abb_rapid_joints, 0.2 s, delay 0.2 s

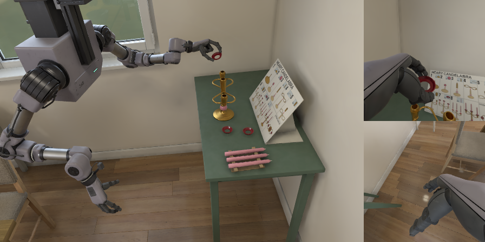R joints -46 12 132 0 -60 100, 242 -297 70, 36 55 -75, 26 -83 -49, 96, tips 15 -12 123, 26 105 124, 5 106 125, -16 106 122, -40 102 103. L joints -4 45 115 -7 -45 94, 559 465 356, 76 -16 -63, -54 -71 -45, 49, tips 16 -14 124, 23 -74 125, 5 -82 126, -12 -42 56, -28 -40 51. Torso joints 520. Base. Camera 784 -922 1033, -25 74 -62, 97 24 -10
T_ROB_R: MoveAbsJ [-46.0,11.9,132.0,0.0,-60.0,100.0], vmax, fine, tool0;
T_ROB_R: g_MoveTo 96.0;
T_ROB_R: Set_thumb [15.0,-12.1,123.1];
T_ROB_R: Set_index [25.9,105.4,124.4];
T_ROB_R: Set_middle [5.0,106.4,125.3];
T_ROB_R: Set_ring [-16.1,106.2,121.7];
T_ROB_R: Set_little [-39.7,102.0,103.2];
T_ROB_L: MoveAbsJ [-3.7,45.4,115.3,-7.0,-45.0,93.9], vmax, fine, tool0;
T_ROB_L: g_MoveTo 49.1;
T_ROB_L: Set_thumb [15.5,-13.8,124.3];
T_ROB_L: Set_index [23.0,-74.4,125.2];
T_ROB_L: Set_middle [5.0,-81.5,125.7];
T_ROB_L: Set_ring [-11.7,-42.5,55.9];
T_ROB_L: Set_little [-27.7,-40.0,50.8];
Set_torso [520.2];
Set_base [0.0,0.0,0.0];

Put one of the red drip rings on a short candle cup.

T_ROB_R: Set_thumb [15.0,-12.0,123.1];
T_ROB_R: Set_ring [-16.1,106.2,121.8];
T_ROB_L: MoveAbsJ [3.7,41.6,107.7,-14.7,-52.5,100.9], vmax, fine, tool0;
T_ROB_L: g_MoveTo 34.1;
T_ROB_L: Set_thumb [15.3,-21.8,123.5];
T_ROB_L: Set_index [23.3,-75.0,125.0];
T_ROB_L: Set_middle [5.0,-73.7,124.4];
T_ROB_L: Set_ring [-11.6,-42.5,55.8];
T_ROB_L: Set_little [-27.4,-39.7,51.0];
Set_base [0.1,0.1,0.0];
